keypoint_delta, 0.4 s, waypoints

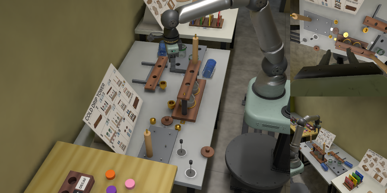R 48 862 1155, 0 100 0, -9 0 100, 51. Camera 1217, -6 67 74, 100 8 0

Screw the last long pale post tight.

R434543375526499508469499490
